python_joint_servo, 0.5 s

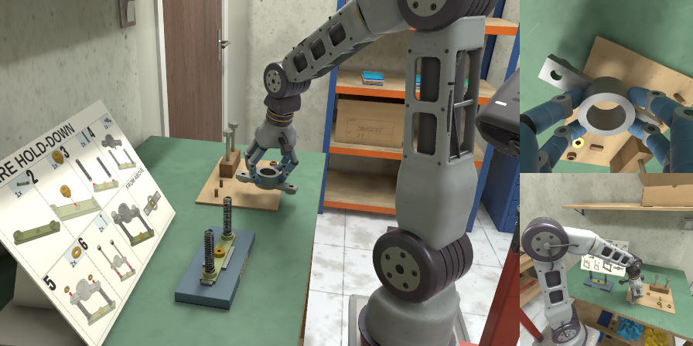R joints 42 1 125 -3 40 -67, 638 -294 74, 15 -18 -97, 89 46 6, 42, tips 19 -29 146, 18 29 146, -18 28 146, -18 -28 146. Torso joints 245. Base. Camera 491 690 533, 15 -90 -42, -98 -18 3
arm.servo_j([0.728, 0.019, 2.186, -0.048, 0.702, -1.164])
arm.gripper.move(0.042)
arm.move_thumb(0.019, -0.029, 0.146)
arm.move_index(0.018, 0.029, 0.146)
arm.move_middle(-0.018, 0.028, 0.146)
arm.move_ring(-0.018, -0.028, 0.146)
torso.move(0.245)
base.move(0.000, 0.000, 0.000)

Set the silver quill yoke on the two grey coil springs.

arm.servo_j([0.715, -0.017, 2.152, -0.023, 0.778, -1.244])
arm.gripper.move(0.027)
arm.move_thumb(0.018, -0.020, 0.144)
arm.move_index(0.019, 0.016, 0.143)
arm.move_middle(-0.018, 0.015, 0.143)
arm.move_ring(-0.017, -0.015, 0.143)
